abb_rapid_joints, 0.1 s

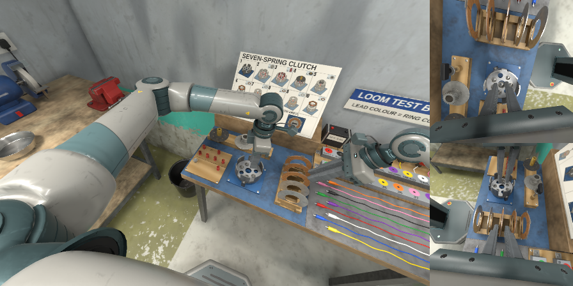R joints 82 57 -92 114 -82 57 -33, 549 -188 117, 4 50 -87, 100 -9 0, 18. L joints 81 19 -89 103 -99 90 7, 551 20 91, -1 1 -100, -97 -23 1, 19. Torso joints 717. Base. Camera 131 25 633, 63 24 -74, 35 -94 0
T_ROB_R: MoveAbsJ [81.7,56.9,-92.1,114.3,-82.4,57.4,-32.6], vmax, fine, tool0;
T_ROB_R: g_MoveTo 18.0;
T_ROB_L: MoveAbsJ [80.7,19.4,-89.0,103.2,-98.8,90.4,6.9], vmax, fine, tool0;
T_ROB_L: g_MoveTo 18.8;
Set_torso [717.1];
Set_base [0.0,0.0,0.0];

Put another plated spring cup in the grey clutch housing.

T_ROB_R: MoveAbsJ [81.7,56.9,-92.1,114.3,-82.4,57.4,-32.5], vmax, fine, tool0;
T_ROB_L: MoveAbsJ [78.4,17.3,-90.3,100.4,-101.7,88.3,6.4], vmax, fine, tool0;
T_ROB_L: g_MoveTo 9.0;
Set_base [-0.2,0.0,0.0];
